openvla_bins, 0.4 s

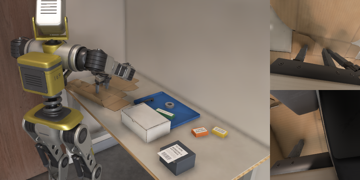R -228 -5 1862, -17 80 57, 66 -34 67, 80. L -240 -49 1924, 16 91 38, 75 13 -65, 50. Base. Camera 865, 1 -89 -46

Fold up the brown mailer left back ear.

133 82 78 120 133 120 185 122 95 114 137 123 137 116 128 128 128
